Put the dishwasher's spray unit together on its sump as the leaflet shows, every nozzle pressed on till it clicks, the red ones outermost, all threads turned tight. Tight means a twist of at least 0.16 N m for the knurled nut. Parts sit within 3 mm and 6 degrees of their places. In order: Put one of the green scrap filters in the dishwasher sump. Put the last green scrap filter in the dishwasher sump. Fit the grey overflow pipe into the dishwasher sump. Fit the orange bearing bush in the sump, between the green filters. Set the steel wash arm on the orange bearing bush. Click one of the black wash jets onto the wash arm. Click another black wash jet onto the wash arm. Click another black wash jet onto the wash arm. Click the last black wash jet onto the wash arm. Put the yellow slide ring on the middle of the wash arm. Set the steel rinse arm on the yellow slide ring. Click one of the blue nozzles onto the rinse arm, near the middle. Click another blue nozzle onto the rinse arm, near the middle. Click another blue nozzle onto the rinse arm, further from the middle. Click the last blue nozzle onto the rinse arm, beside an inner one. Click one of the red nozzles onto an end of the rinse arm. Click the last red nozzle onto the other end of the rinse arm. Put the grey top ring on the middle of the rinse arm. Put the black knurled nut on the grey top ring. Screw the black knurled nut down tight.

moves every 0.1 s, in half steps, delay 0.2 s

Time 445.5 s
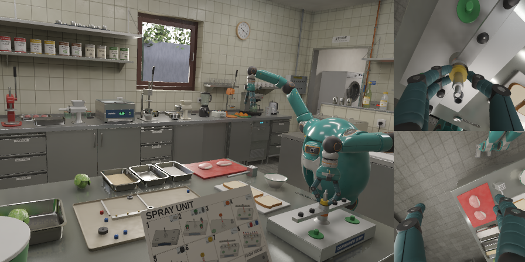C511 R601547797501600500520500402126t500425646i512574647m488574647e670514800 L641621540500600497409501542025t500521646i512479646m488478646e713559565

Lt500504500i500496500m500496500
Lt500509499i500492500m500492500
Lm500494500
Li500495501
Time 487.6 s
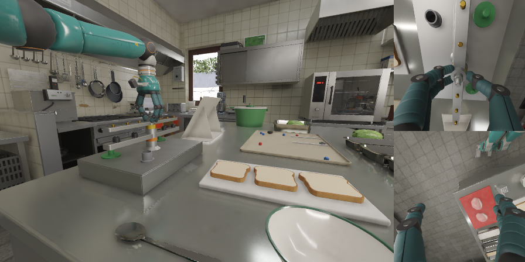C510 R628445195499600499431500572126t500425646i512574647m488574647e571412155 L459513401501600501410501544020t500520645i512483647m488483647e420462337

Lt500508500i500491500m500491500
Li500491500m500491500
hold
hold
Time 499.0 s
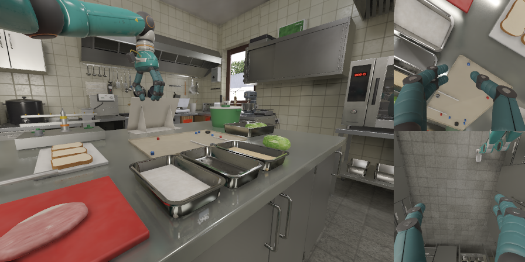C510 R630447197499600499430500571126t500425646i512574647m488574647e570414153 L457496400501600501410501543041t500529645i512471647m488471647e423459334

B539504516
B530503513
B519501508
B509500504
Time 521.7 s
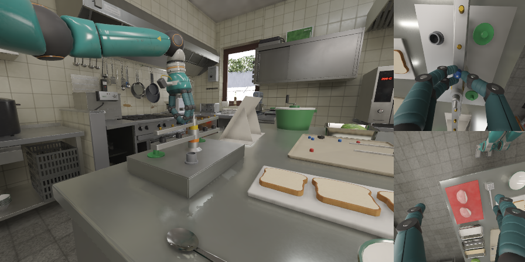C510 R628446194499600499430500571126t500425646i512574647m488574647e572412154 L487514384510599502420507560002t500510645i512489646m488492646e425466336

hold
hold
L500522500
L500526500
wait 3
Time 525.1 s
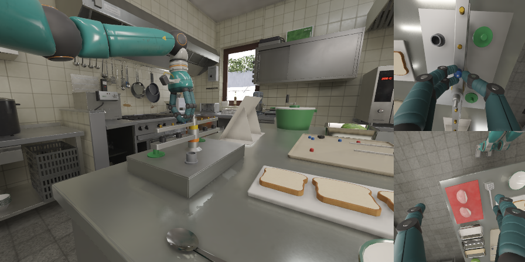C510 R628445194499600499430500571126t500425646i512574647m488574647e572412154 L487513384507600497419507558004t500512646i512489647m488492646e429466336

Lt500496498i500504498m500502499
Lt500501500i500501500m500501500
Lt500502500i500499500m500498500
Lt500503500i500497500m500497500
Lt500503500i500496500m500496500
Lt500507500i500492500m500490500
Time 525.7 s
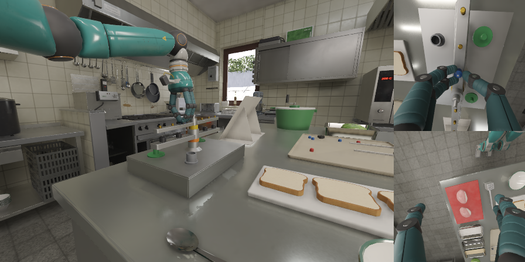C510 R628445194499600499430500571126t500425646i512574647m488574647e572412154 L487513384507600497419507558007t500514646i512488647m488492646e429467336

Lt500508500i500491500m500486501
Lt500506500i500494500m500490501
hold
Lm500499500
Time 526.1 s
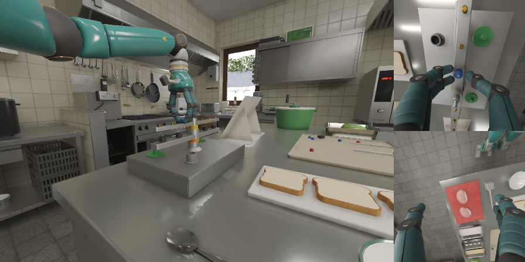C510 R628445194499600499430500571126t500425646i512574647m488574647e572412154 L487513384507600497419507558023t500521646i512480647m488481646e429467336

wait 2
L500490500
L500478498
L500462498
L500452500
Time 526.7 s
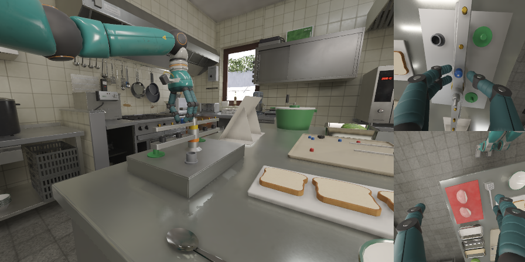C510 R628445194499600499430500571126t500425646i512574647m488574647e572412154 L487513384506600497419507558027t500523646i512478647m488479646e429466336

L500454500
L500464500
L500480500
hold
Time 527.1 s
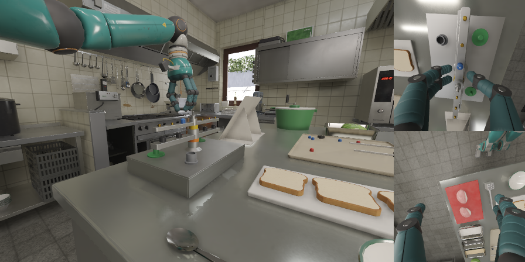C510 R628445194499600499430500571126t500425646i512574647m488574647e572412154 L487503384507600497419507558027t500523646i512478647m488479646e431463336

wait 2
B500499500
B500497500
B501496500
B501494500
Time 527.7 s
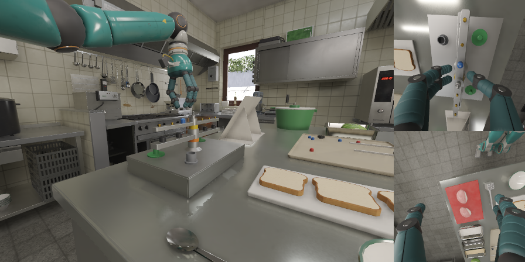C510 R628445194499600499430500571126t500425646i512574647m488574647e572412154 L488501384507600497419507558027t500523646i512478647m488479646e431462336

B501492500
B501491500
B501489500
B501487499
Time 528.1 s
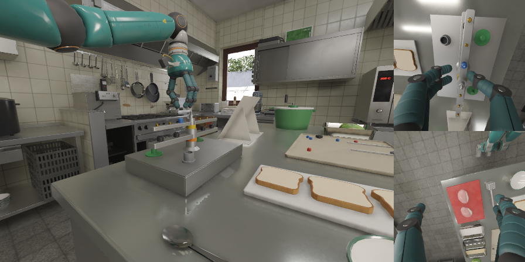C510 R631446196499600499429500571126t500425646i512574647m488574647e574413155 L488502384507600497419507558027t500523646i512478647m488479646e432463336

B501486499
B501484500
B502482500
B502481500
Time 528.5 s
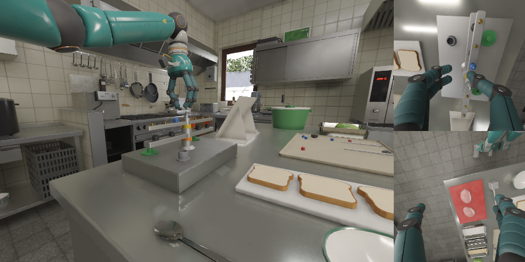C509 R630446194499600499429500571126t500425646i512574647m488574647e574413153 L488501383507600497419507558027t500523646i512478647m488479646e432463334

B502480499
B502478499
B502476499
B502475500
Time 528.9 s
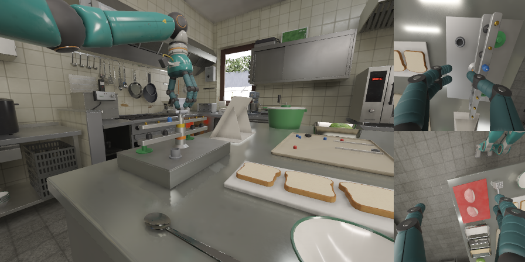C510 R630447195499600499429500571126t500425646i512574647m488574647e574414153 L487503383507600497419507558027t500523646i512478647m488479646e432464335

B503474500
B503472499
B503471499
B503470499
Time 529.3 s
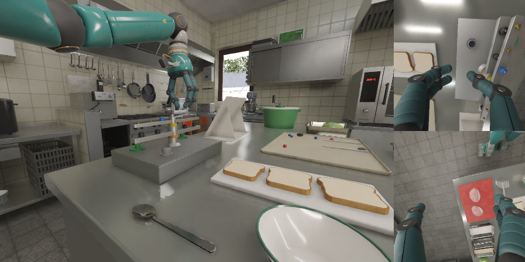C510 R630446194499600499430500571126t500425646i512574647m488574647e572413154 L488502384507600497419507558027t500523646i512478647m488479646e431463336

B503469500
B503468500
B503466499
B503465499
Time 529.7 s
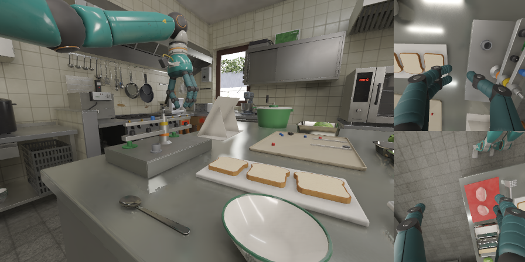C510 R632444191499600499430500571126t500425646i512574647m488574647e574412152 L492500381507600497419507559027t500523646i512478647m488479646e434461335

B503465499
B504464499
B504463499
B504462499
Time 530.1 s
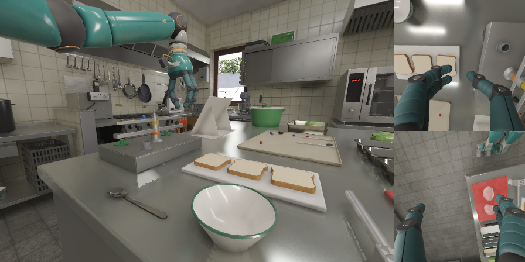C510 R631450197499600499429500570126t500425646i512574647m488574647e575417155 L489506385507600498418507558027t500523646i512478647m488479646e433467337

B504461499
B504461499
B503461500
B503460500
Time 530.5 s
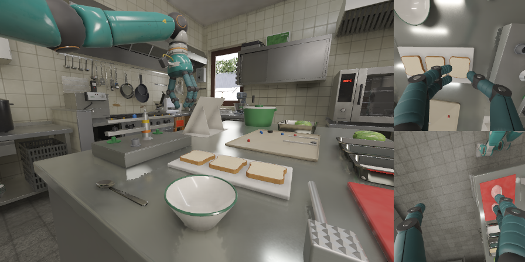C510 R631450193499600499430500571126t500425646i512574647m488574647e573417154 L490506383507600497419507558027t500523646i512478647m488479646e433467337

B504459499
B504459499
B504459499
B504459499
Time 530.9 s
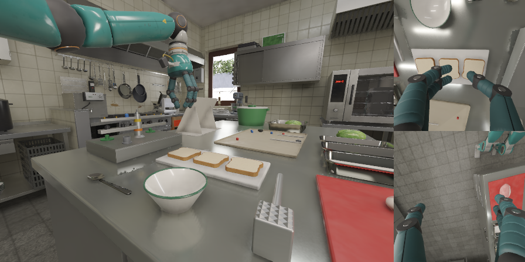C510 R631449197499600499429500571126t500425646i512574647m488574647e573417157 L488505385507600498419507558027t500523646i512478647m488479646e431466338

B504459499
B504459499
B504459499
B504459499
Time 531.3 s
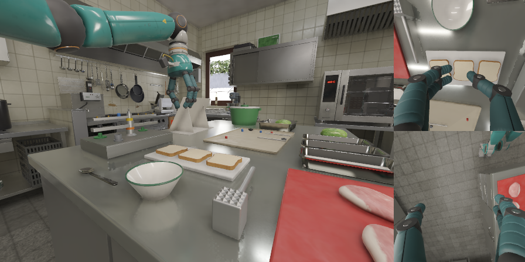C510 R634445195499600499429500570126t500425646i512574647m488574647e576413155 L490501383507600498418507557027t500523646i512478647m488479646e433462335

B504459499
B504459499
B504460499
B504460499
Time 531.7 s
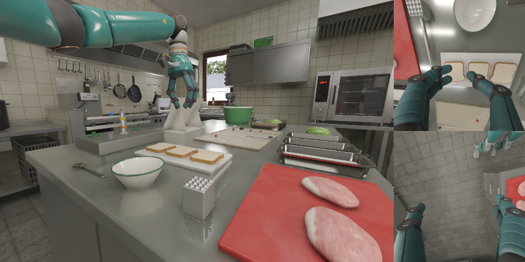C510 R630445189499600499429500571126t500425646i512574647m488574647e572412150 L489501378507600497419507558027t500523646i512478647m488479646e431462332

B504461499
B504461499
B504462499
B503462500
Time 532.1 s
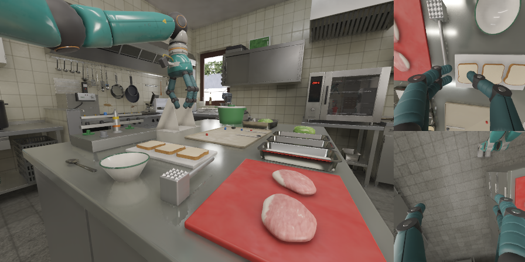C510 R633445195499600499429500571126t500425646i512574647m488574647e575412155 L490500383507600498419507558027t500523646i512478647m488479646e433462336

B503463500
B503464499
B504465499
B504466499
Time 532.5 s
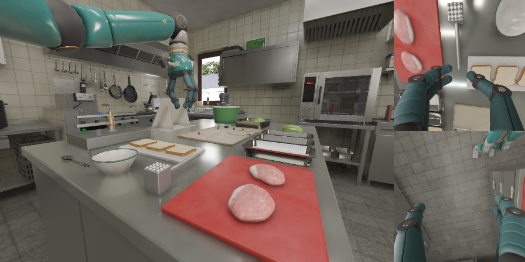C510 R633441193499600499429500571126t500425646i512574647m488574647e575408154 L490497382507600498419507558027t500523646i512478647m488479646e433458335

B503467499
B503468499
B503469500
B503471500
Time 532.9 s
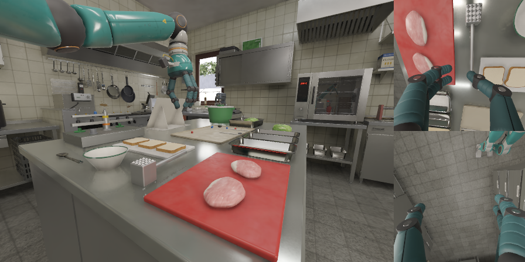C509 R630445193499600499430500571126t500425646i512574647m488574647e572412154 L489501383506600497419507558027t500523646i512478647m488479646e431462336

B503472499
B503473499
B502474499
B502475500
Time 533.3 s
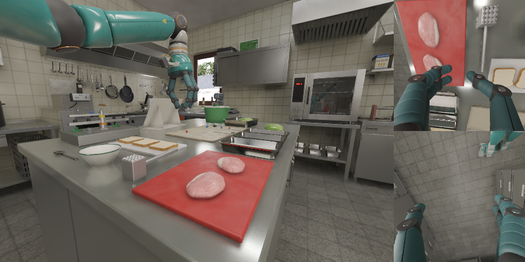C510 R629445192499600499430500571126t500425646i512574647m488574647e572412152 L488501382507600497419507558027t500523646i512478647m488479646e431462334

B502477500
B502479499
B502480499
B502481500
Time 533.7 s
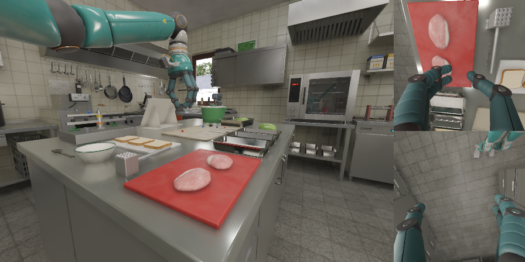C510 R628446194499600499430500571126t500425646i512574647m488574647e571413153 L487501384507600498419507558027t500523646i512478647m488479646e430463336

B502483500
B501485499
B501486499
B501488500
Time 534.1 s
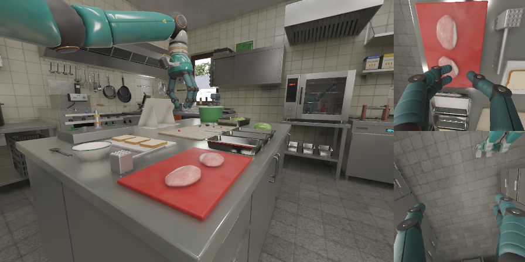C510 R629449190499600499431500572126t500425646i512574647m488574647e571415151 L490504382506600497420507559027t500523646i512478647m488479646e433465335

B501490500
B501491500
B501493500
B501495500
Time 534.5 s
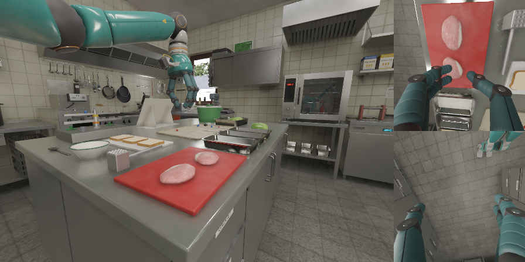C510 R631445194499600499429500571126t500425646i512574647m488574647e574412153 L489500383507600498419507558027t500523646i512478647m488479646e432462335

B500497500
hold
B501499500
B504499501
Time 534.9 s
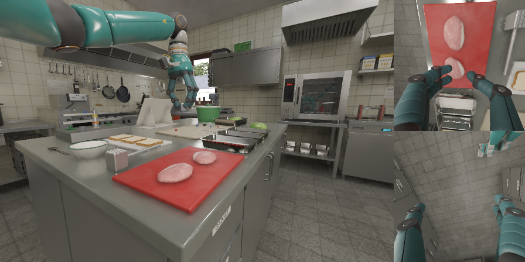C510 R630446194499600499430500571126t500425646i512574647m488574647e573413154 L489502385506600497419507559027t500523646i512478647m488479646e433463337

B507499502
B510498503
B514497503
B518497504
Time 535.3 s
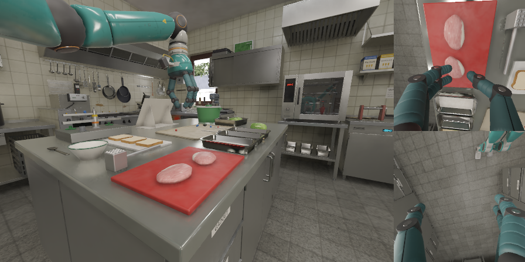C510 R630446195499600499430500571126t500425646i512574647m488574647e573413154 L490502385507600498419507559027t500523646i512478647m488479646e433463337

B521496506
B524495507
B527495507
B531495508
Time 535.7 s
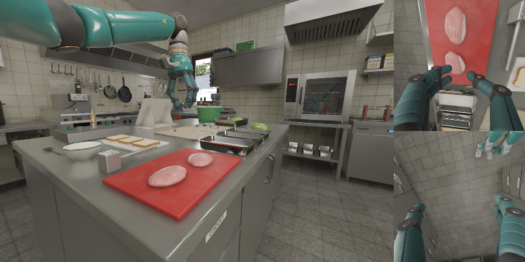C510 R630447197499600499429500570126t500425646i512574647m488574647e574414156 L487503385507600498418507558027t500523646i512478647m488479646e432464337

B534494509
B537493510
B540493510
B542493511
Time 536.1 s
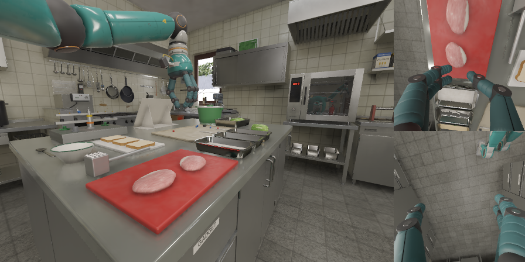C510 R634448198499600499429500570126t500425646i512574647m488574647e577415155 L491504386507600498418507557027t500523646i512478647m488479646e434465336

B545492512
B548492513
B551491514
B554491514
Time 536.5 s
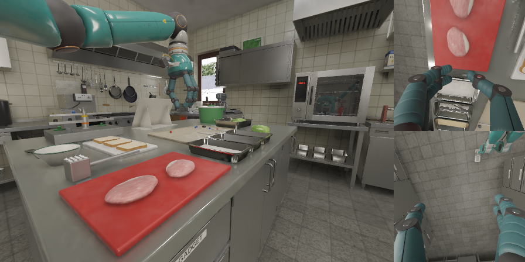C510 R631447197499600499429500571126t500425646i512574647m488574647e573414154 L489503385507600498419507558027t500523646i512478647m488479646e432464336

B556490515
B558490515
B561490516
B563489517
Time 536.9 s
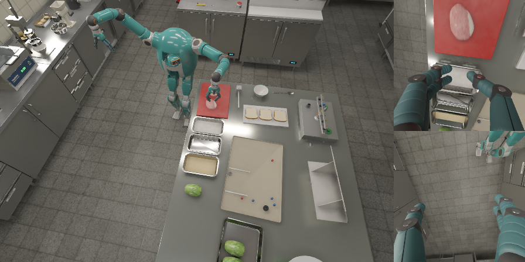C558 R304774620500600501597500475126t500425646i512574647m488574647e332741684 L522830528493600499599507491027t500523646i512478647m488479646e546791598

B564489517
B566489517
B568488518
L501500498 B570488519
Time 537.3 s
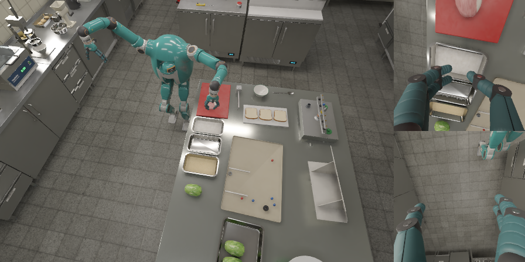C558 R296774584500600501598500480126t500425646i512574647m488574647e321741653 L519830505493600498600507497027t500523646i512478647m488479646e539791579

B571488519
B572488519
B572488519
B573488519
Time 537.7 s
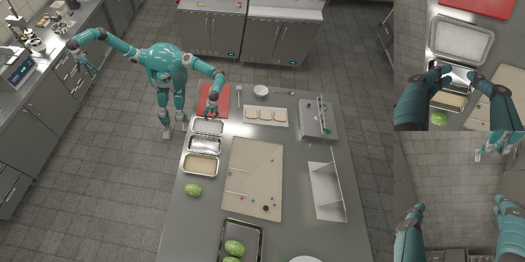C558 R290774552500600501599500485126t500425646i512574647m488574647e311741619 L516829484493600498600507502027t500523646i512478647m488479646e533791556

B575487520
B576487520
B576487520
B575488520
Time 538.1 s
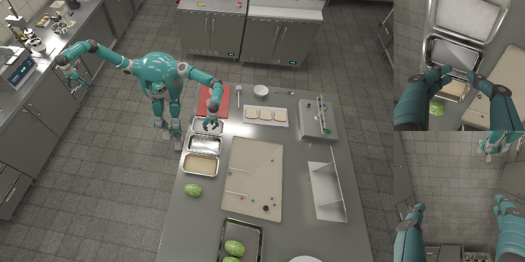C558 R285774509500600501600500492126t500425646i512574647m488574647e302741582 L515829457493600497599507508027t500523646i512478647m488479646e527791532

B575488520
B576487520
B576487520
B575487520
